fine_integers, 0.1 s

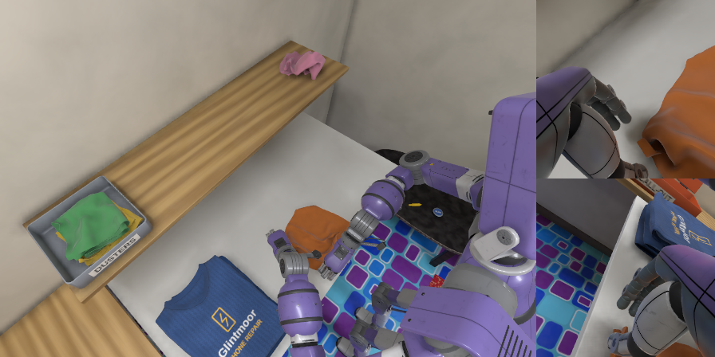R 312 91 826, 0 9 -100, 8 99 9, 28, tips 15 25 124, 21 68 126, 4 69 125, -12 69 122. L 503 136 834, 5 -14 -99, -92 39 -10, 49, tips 15 -15 124, 21 -79 125, 4 -79 125, -12 -79 122. Base. Camera 305 451 1826, 36 -42 -83, -76 -65 0
31203,9135,82639,1294,31357,1395,2824,1480,2530,12410,2092,6840,12555,378,6868,12533,-1249,6877,12155,50285,13631,83444,17040,-25870,2216,4916,1512,-1507,12392,2082,-7900,12506,395,-7946,12498,-1224,-7906,12184,0,0,0

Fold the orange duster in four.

31410,9250,81441,1284,31343,1643,2835,1500,2561,12415,2091,6834,12481,382,6803,12510,-1246,6864,12151,50554,12656,82554,16624,-25980,2796,5004,1522,-1441,12392,2079,-7940,12504,398,-7983,12493,-1221,-7948,12185,10,-6,0
